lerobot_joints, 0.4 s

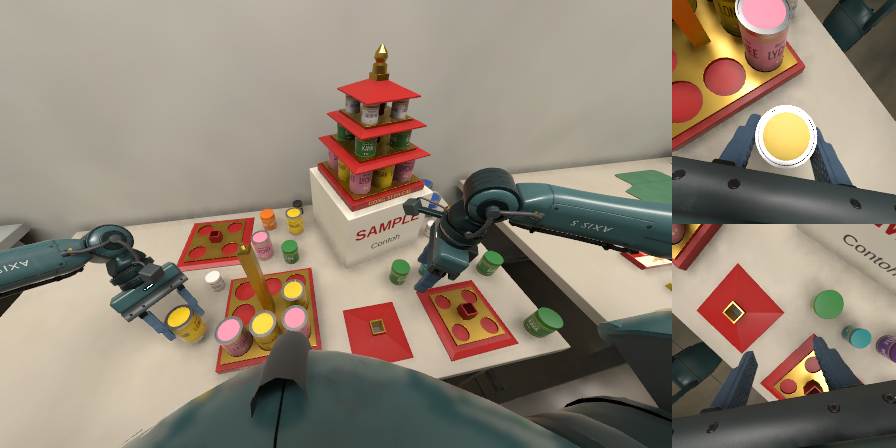R joints 70 73 -75 133 -97 81 0, 341 -237 901, 9 15 -98, 87 -50 0, 63. L joints 85 61 -111 96 -62 74 -111, 362 270 813, -39 -38 -84, -70 71 1, 52. Torso joints 363. Base. Head -10 44. Camera 110 -14 1295, 71 -12 -69, -17 -99 0
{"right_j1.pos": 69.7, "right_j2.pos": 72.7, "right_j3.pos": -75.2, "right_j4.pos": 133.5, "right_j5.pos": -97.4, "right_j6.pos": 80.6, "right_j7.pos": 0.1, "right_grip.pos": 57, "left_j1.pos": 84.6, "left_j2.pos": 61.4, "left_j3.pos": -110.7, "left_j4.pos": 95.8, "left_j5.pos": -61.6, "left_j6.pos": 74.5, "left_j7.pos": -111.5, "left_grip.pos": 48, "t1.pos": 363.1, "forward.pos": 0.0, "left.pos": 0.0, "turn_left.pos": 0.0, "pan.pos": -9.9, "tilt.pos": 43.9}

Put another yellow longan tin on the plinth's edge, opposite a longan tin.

{"right_j1.pos": 69.7, "right_j2.pos": 72.7, "right_j3.pos": -75.2, "right_j4.pos": 133.6, "right_j5.pos": -97.4, "right_j6.pos": 80.6, "right_j7.pos": 0.1, "right_grip.pos": 57, "left_j1.pos": 86.7, "left_j2.pos": 50.8, "left_j3.pos": -107.2, "left_j4.pos": 87.7, "left_j5.pos": -59.0, "left_j6.pos": 80.9, "left_j7.pos": -112.0, "left_grip.pos": 37, "t1.pos": 363.3, "forward.pos": -0.1, "left.pos": 0.0, "turn_left.pos": 0.0, "pan.pos": -9.9, "tilt.pos": 44.0}
